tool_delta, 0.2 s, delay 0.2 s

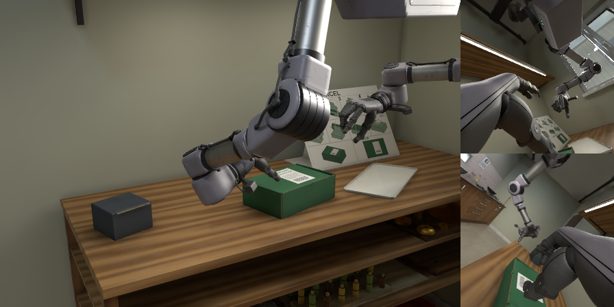R 348 325 1339, -52 81 -28, -64 -59 -49, 47, tips 17 16 124, 24 88 129, 5 68 119, -11 49 106, -27 39 89. L 117 328 1145, 74 34 58, -15 93 -35, 96, tips 15 12 123, 26 -106 124, 5 -106 126, -11 -40 66, -27 -38 60. Base. Camera 525, -1 27 96, 100 3 0

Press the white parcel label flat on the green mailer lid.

R500500500500500500549t499472499i502518496m500538507r495558516l488562515 Lt500499500i500500500m500500500r500500500l500500500 B500500500
